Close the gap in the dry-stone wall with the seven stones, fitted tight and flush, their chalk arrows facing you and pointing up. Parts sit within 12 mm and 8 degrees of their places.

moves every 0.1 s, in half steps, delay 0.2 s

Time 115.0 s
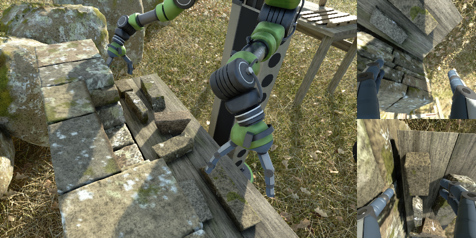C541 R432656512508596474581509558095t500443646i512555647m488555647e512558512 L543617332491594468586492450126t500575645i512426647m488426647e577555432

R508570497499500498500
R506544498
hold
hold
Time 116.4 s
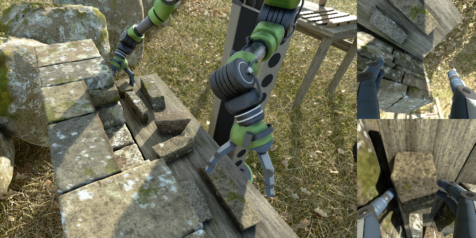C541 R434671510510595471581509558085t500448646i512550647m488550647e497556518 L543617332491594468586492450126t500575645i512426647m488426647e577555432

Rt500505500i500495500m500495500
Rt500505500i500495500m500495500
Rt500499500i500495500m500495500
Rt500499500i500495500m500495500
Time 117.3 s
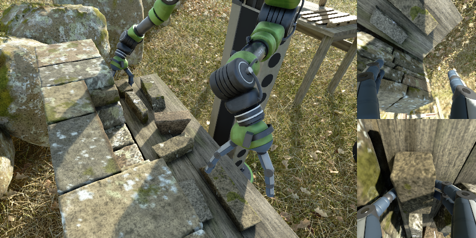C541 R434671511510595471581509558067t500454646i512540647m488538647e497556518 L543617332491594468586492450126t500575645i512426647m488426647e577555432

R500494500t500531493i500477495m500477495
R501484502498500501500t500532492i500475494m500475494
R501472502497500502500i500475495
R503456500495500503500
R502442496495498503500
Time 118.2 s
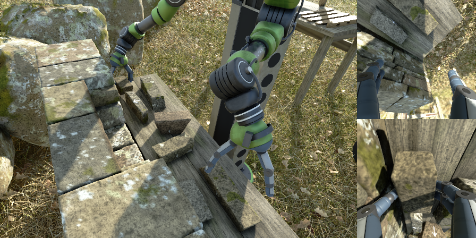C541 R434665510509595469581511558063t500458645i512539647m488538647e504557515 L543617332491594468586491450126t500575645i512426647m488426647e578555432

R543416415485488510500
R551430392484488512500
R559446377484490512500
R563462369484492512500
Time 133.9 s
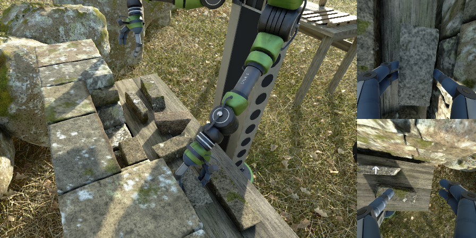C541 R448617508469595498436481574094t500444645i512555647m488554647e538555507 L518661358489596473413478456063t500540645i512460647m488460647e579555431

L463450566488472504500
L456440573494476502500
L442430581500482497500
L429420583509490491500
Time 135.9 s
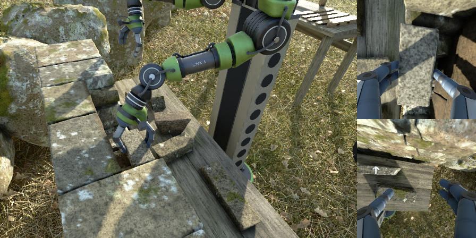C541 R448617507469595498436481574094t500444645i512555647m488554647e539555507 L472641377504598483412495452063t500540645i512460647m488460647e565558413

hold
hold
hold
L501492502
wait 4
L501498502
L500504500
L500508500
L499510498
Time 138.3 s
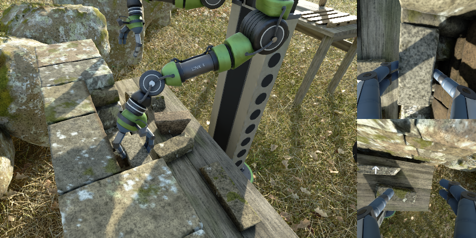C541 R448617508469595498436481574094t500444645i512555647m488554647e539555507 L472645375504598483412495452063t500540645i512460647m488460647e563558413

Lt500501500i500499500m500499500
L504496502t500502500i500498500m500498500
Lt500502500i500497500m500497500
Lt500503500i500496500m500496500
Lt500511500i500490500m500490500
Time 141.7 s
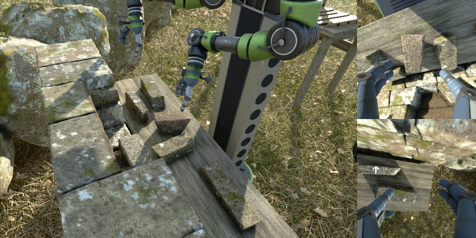C541 R448617508469595498436481574094t500444645i512555647m488554647e538555507 L510639440471595492512496401095t500557645i512444647m488445647e579556400

hold
hold
hold
hold
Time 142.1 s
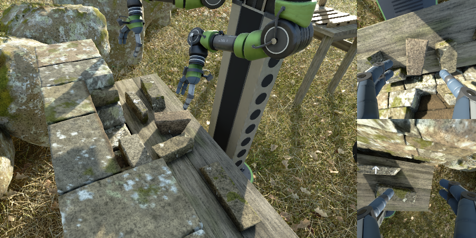C541 R448617508469595498436481574094t500444645i512555647m488554647e538555507 L512639443472595490516494401095t500557645i512444647m488445647e575557403

hold
hold
L500500500
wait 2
L484520494
L466542490
L454570487
L449588487
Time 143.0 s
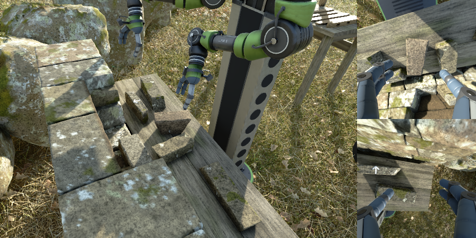C541 R448616508469595498436481574094t500444645i512555647m488554647e538555507 L512640443472595490516495401095t500557645i512444647m488445647e575557403

L457600489
L468602493
L482590496
L492572499
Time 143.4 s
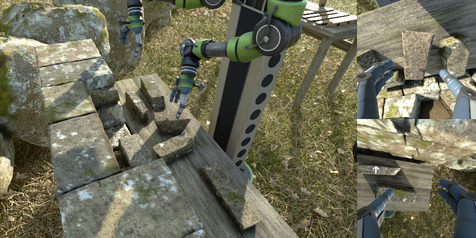C541 R448616508469595498436481574094t500444645i512555647m488554647e538555507 L505650441472595490516495401095t500557645i512444647m488445647e570558410

L499546498
hold
hold
hold
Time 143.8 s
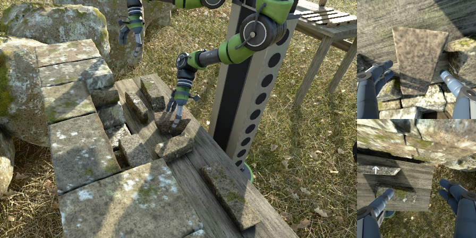C541 R448617508469595498436481574094t500444645i512555647m488554647e538555507 L502664440472595490516494401095t500557645i512444647m488445647e563558417

hold
hold
Lt500494500i500504500m500504500
hold
Lt500494500i500504500m500504500
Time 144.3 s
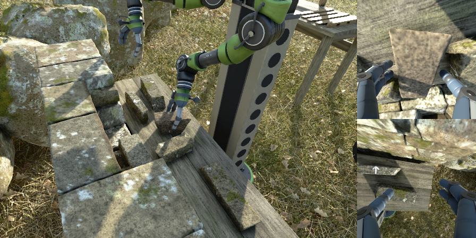C541 R448617508469595498436481574094t500444645i512555647m488554647e538555507 L502665440472595490516495401095t500557645i512444647m488445647e563558417

Lt500494500i500504500m500505500
Lt500494500i500504500
Lt500494500i500504500m500505500
Lt500494500i500504500m500505500
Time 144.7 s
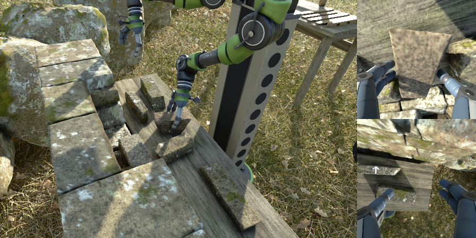C541 R448617508469595498436481574094t500444645i512555647m488554647e538555507 L502665440472595490516495401082t500549645i512449647m488450647e563558417

Lt500495500i500504500m500505500
Lt500495500i500504500m500505500
Lt500495500i500505500m500505500
Lt500500501i500505500m500505500
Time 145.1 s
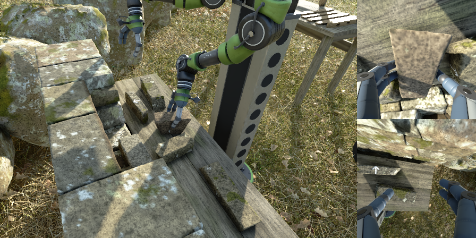C541 R448617508469595498436481574094t500444645i512555647m488554647e538555507 L502665440472595490516495401071t500543645i512454647m488456647e563558417

Lt500501500i500505500m500500499
Lt500499500i500500499
Lt500487498i500507499m500508499
Lt500475495i500516498m500518498
Lt500468491i500523496m500524496
L501494502t500470492
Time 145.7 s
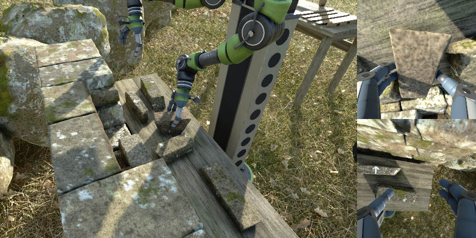C541 R448617508469595498436481574094t500444645i512555647m488554647e538555507 L502665440472595490516495401066t500541645i512458646m488459646e563558417

L501482502t500469491i500524496m500525496
L500466503500502500500
L497450502500506500500
L490432497500512500500
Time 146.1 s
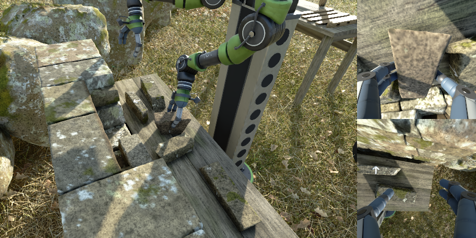C541 R448617507469595498436481574094t500444645i512555647m488554647e538555507 L502665440472595490516495401063t500539645i512459646m488460646e563558417

L485408489500520500500
L473402480501530502500
L461402469501542502500
L447410460500554503500
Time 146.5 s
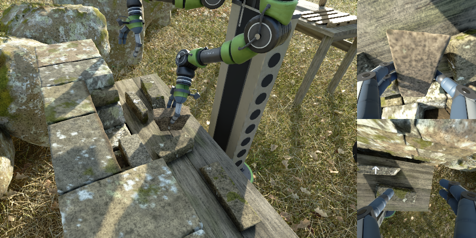C541 R448617508469595498436481574094t500444645i512555647m488554647e538555507 L501658439472596492511495401063t500538645i512458647m488459647e567558413

L434414452500564503500
L424420446500570503500
L418426443500572503500
L415432440500574503500
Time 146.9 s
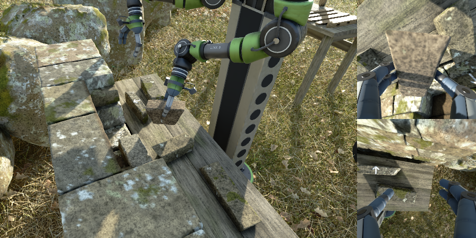C541 R448616507469595498436481574094t500444645i512555647m488554647e538555507 L494646434472596500486496401063t500538645i512458647m488459647e576557407

L414438441500574503500
L412444442498572504500
L413452444498568504500
L416462444497562507500
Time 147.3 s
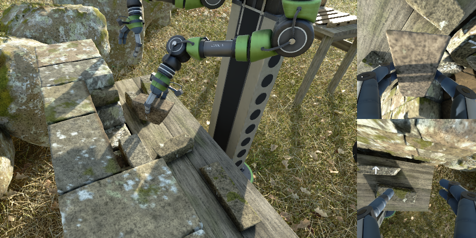C541 R448617507469595498436481574094t500444645i512555647m488554647e538555507 L483638427474596510455497411063t500538645i512458647m488459647e582556409

L421476448497556507500
L426492452497548507500
L431510458498540504500
L440524464500530503500
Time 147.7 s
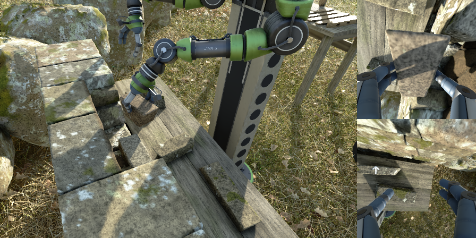C541 R448617507469595498436481574094t500444645i512555647m488554647e538555507 L468633418479596519424496435063t500538645i512458647m488459647e577557413

L450532472501520502500
L462532478501512502500
L473528483
L482518488
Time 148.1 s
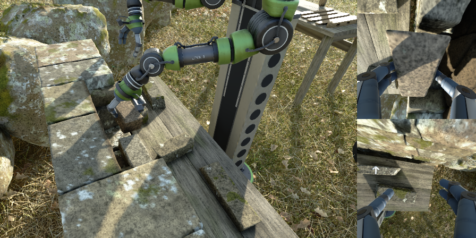C541 R448617507469595498436481574094t500444645i512555647m488554647e539555507 L458637412482596523413495450063t500538645i512458647m488459647e566558414

hold
hold
hold
hold
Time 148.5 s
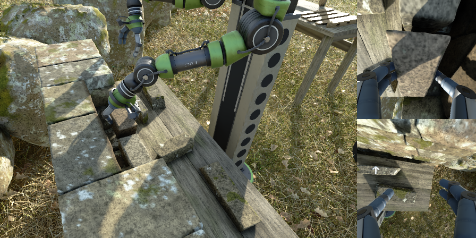C541 R448617507469595498436481574094t500444645i512555647m488554647e539555507 L455642410482596523412495452063t500538645i512458647m488459647e560557413

hold
L502492499
L502496499
L502500499
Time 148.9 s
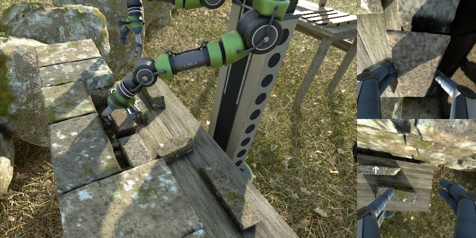C541 R448617507469595498436481574094t500444645i512555647m488554647e539555507 L454642410482596523412495452063t500538645i512458647m488459647e560557413

L500502500
L500504500
L500504500
L500504500
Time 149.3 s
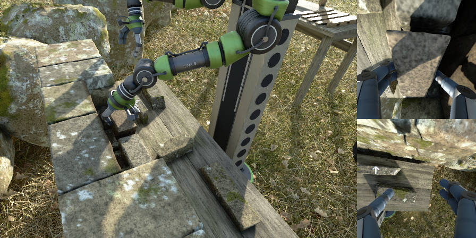C541 R448617507469595498436481574094t500444645i512555647m488554647e539555507 L454644410482596523412495452063t500538645i512458647m488459647e559557413

L503504500
L503504500
L503504500
L503502500
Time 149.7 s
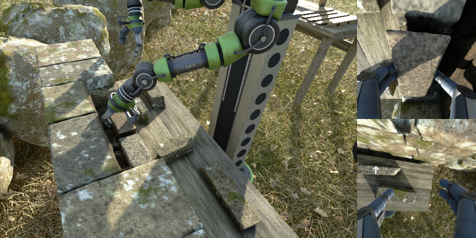C541 R448617507469595498436481574094t500444645i512555647m488554647e539555507 L454646410482596523412495452063t500538645i512458647m488459647e558557413

hold
L504498502
hold
hold
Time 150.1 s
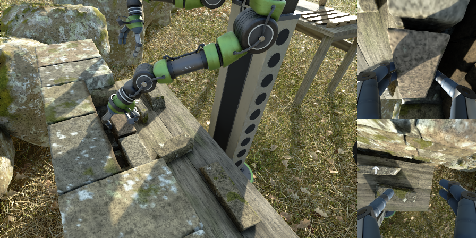C541 R448617507469595498436481574094t500444645i512555647m488554647e539555507 L453647410482595524412495452063t500538645i512458647m488459647e557557413

hold
L504502502t500483497i500514499m500514499
L506500501t500498500i500501500m500501500
L506498501t500501500i500499500m500499500
Lt500502500i500497500m500497500
Lt500503500i500496500m500496500
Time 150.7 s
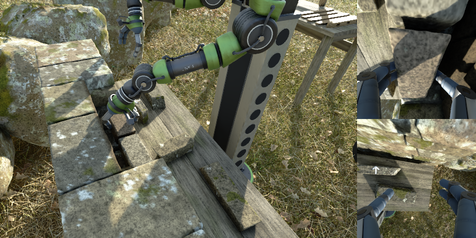C541 R448617507469595498436481574094t500444645i512555647m488554647e539555507 L453648410482595524412495453064t500539645i512458647m488459647e556557413

Lt500508500i500493500m500493500
Lt500515500i500488500m500489500
Li500492500
Lt500507500
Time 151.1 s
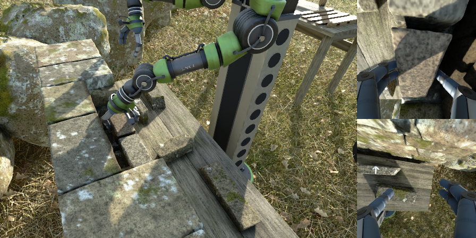C541 R448617508469595498436481574094t500444645i512555647m488554647e538555507 L453647410482595523412495452074t500545645i512454647m488454647e557557413

hold
hold
L503498500
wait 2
R504500499503494500500 L503478500
R506502498503486500500 L504458499498498501500
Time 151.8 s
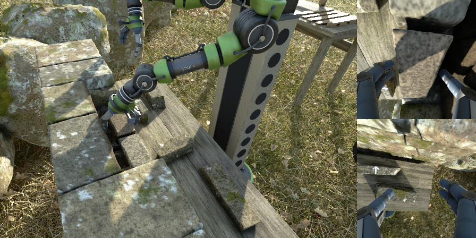C541 R448617508469595498436481574094t500444645i512555647m488554647e538555507 L454647410482596523412495452094t500556645i512446647m488446647e557557413

R508504497506478501500 L509432496495496503500
R509506496507474500500 L520416490492492506500
R510508493510470500500 L539404475487482509500
R510510493512466499500 L560402457485474510500
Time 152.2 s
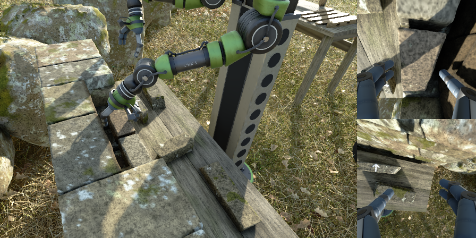C541 R448617507469595497431479569094t500444645i512555647m488554647e538555507 L454641410481596522413494451094t500556645i512446647m488446647e560557413

R511514492513460501500 L583412438484464512500
R513516491513456501500 L602426422485456510500
R513522488514452500500 L618444414489450508500
R515526487514450500500 L624458409492444506500
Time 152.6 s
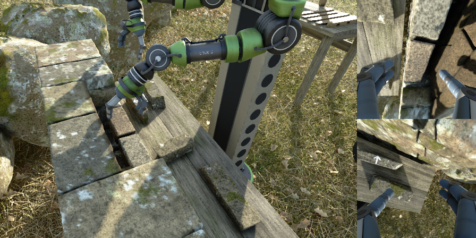C541 R449619506470595498420476554094t500444645i512555647m488554647e538555509 L463628403474596512420485441094t500556645i512446647m488445647e573557414

R518532487516448498500 L627468407494440502500
R522536487515446497500 L626476405496434501500
R527542486513446493500 L623482404499430498500
R534546486509446491500 L621486404499426498500
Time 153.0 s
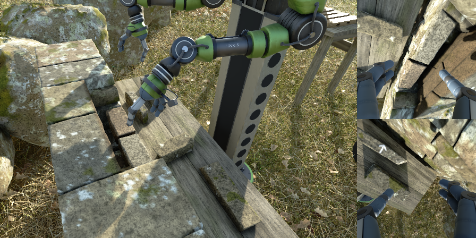C541 R452623504471596497408473529094t500444645i512555647m488554647e538555511 L481621389469595500441481422094t500556645i512446647m488445647e590555418

R540550487506450491500 L616490400500424497500
R545552490503452490500 L612494398499422496500
R549554492497456490500 L605498396501420494500
R548550495493458487500 L600500392501418494500
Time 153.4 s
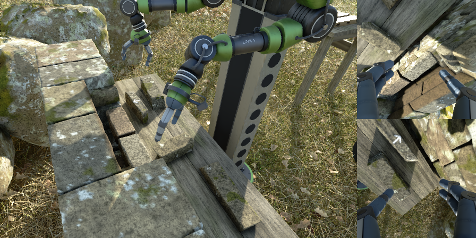C541 R457630502476597494403476502094t500444645i512555647m488554647e537555513 L499619374472595489473481405094t500556645i512446647m488445647e599551424

R546546496491462487500 L595500388501418494500
R545540497488466487500 L592502385501418494500
R542534500487472485500 L592500388499422496500
R540528501485476486500 L593498392500426497500
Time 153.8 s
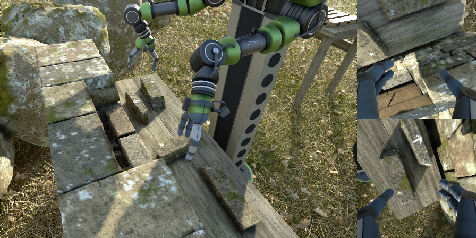C541 R463637501482598488403480483094t500444645i512555647m488554647e538555514 L512618360479596481509482402094t500556645i512446647m488445647e595552430

R536524502485478486500 L595498405498432501500
R533520501485480486500 L593496417499440506500
R528516502488482487500 L587496433496450508500
R524514503488486487500 L579494446494458509500
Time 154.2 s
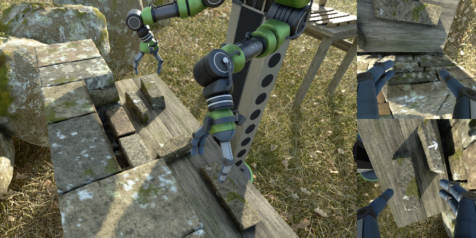C541 R470642501493597478406486470094t500444645i512555647m488554647e538555513 L528618342490596475549483414094t500556645i512446647m488445647e586554432

R520512503490488490500 L567494460494466509500
R517510503491490491500 L555494470494474509500
L538496480
R508504501
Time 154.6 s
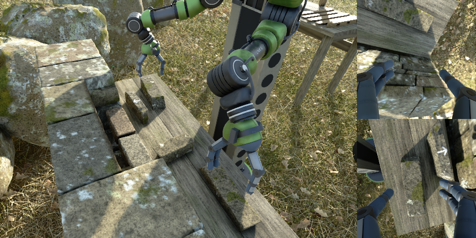C541 R474645501501596472408490463094t500444645i512555647m488554647e536555512 L539617334491595470567484428094t500556645i512446647m488445647e581554434

R506502501499498498500 L510500497498496501500
L504500499
hold
hold
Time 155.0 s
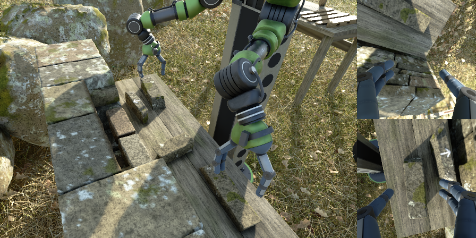C541 R475645501504595470408491461094t500444645i512555647m488554647e535555511 L543617332490594469571484431094t500556645i512446647m488445647e579554435

hold
hold
hold
L498498501
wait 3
R499520506 L501500502
R497542512
R496570518
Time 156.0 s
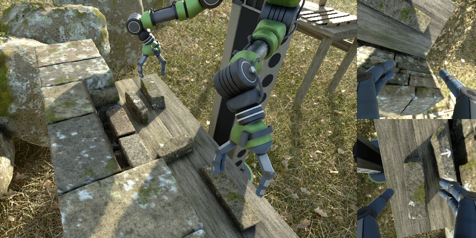C541 R475645501504595470408491461094t500444645i512555647m488554647e535555511 L543617332490594468571484432094t500556645i512446647m488445647e579554435

R496590518
R496602515
R498602511
R500590507
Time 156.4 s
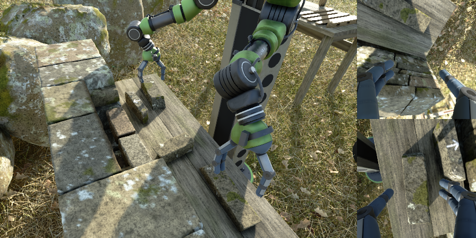C541 R474656503504595470408492461094t500444645i512555647m488554647e531556511 L543617332490594468571484432094t500556645i512446647m488445647e579554435

R501572504
R502548503
hold
R503510500
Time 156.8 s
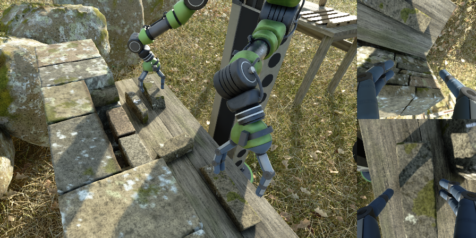C541 R474668504504595470408492461094t500444645i512555647m488554647e521557511 L543617332490594468571484432094t500556645i512446647m488445647e579554435

hold
hold
hold
Rt500505501i500496500m500497500
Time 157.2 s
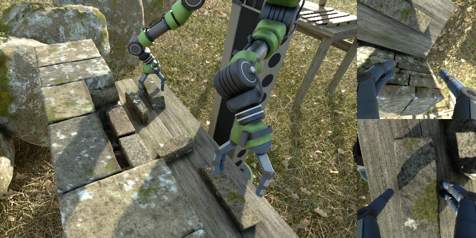C541 R474672504504595470408491461094t500444645i512555647m488554647e518558511 L543617332490594468571484432094t500556645i512446647m488445647e579554435

Rt500506501m500496500
Rt500505500i500496500m500496500
Rt500504500i500495500m500496500
Rt500504500m500496500
Rt500504500i500495500m500496500
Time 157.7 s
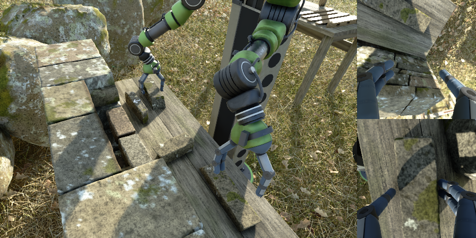C541 R474672504504595470408492461085t500449646i512551647m488551647e518558511 L543617332490594468571484432094t500556645i512446647m488445647e579554435

Rt500504500i500495500m500495500
Rt500504500i500495500m500495500
Rt500504500i500495500m500495500
Rt500505500i500501500m500495500
